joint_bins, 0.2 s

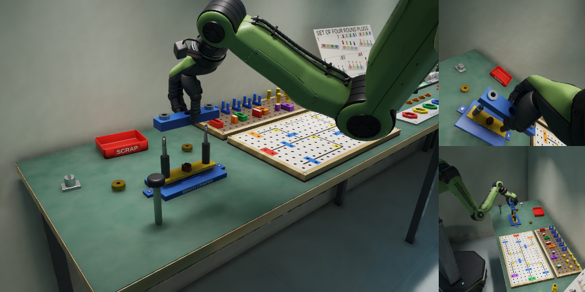R joints 8 25 117 -96 36, 483 -327 927, -3 -6 -100, 82 -57 1, 27, tips 15 25 124, 24 67 125, 6 67 125, -10 43 55. Torso joints 748. Base. Camera 208 303 1174, 28 -86 -42, -95 -32 2

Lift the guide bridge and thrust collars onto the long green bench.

116 127 134 135 127 33 128 128 128 128 128 128 128 128 128 128 128 128 128 128 128 128
